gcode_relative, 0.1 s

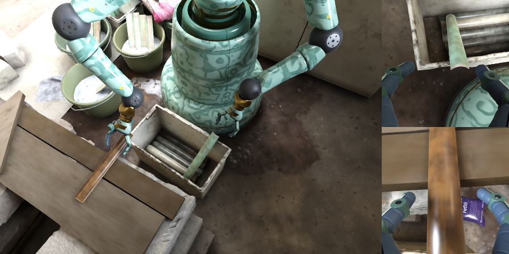R 348 -427 356, 55 -54 -64, -70 -71 0, 54, tips 0 -32 96, 0 33 97. L 347 -69 306, 21 -48 -85, -87 -48 5, 53, tips 0 32 97, 0 -32 97. Camera 753 -265 1136, -47 9 -88, 25 97 -3

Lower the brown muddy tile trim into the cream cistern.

T1 G91 G1 X2.0 Y-1.5 Z-2.2 A0.0 B0.0 C0.0 S53.7
T2 G91 G1 X3.9 Y9.6 Z17.4 A-1.8 B-1.9 C-1.3 S53.4
